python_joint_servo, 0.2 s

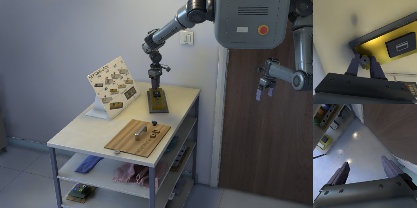R joints -34 6 -20 124 33 -82 127, 235 -176 107, 9 7 -99, 63 -78 1, 94. L joints 33 44 -39 50 -67 -30 136, 465 487 56, 0 0 -100, -90 43 0, 33. Torso joints 607. Base. Camera -1853 307 1040, 90 7 -43, 7 -100 -1
right.servo_j([-0.594, 0.107, -0.349, 2.156, 0.581, -1.428, 2.221])
right.gripper.move(0.094)
left.servo_j([0.569, 0.773, -0.681, 0.873, -1.162, -0.517, 2.371])
left.gripper.move(0.033)
torso.move(0.607)
base.move(0.000, 0.000, 0.000)

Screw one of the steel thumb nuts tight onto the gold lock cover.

left.servo_j([0.568, 0.775, -0.681, 0.877, -1.161, -0.516, 2.370])
left.gripper.move(0.019)
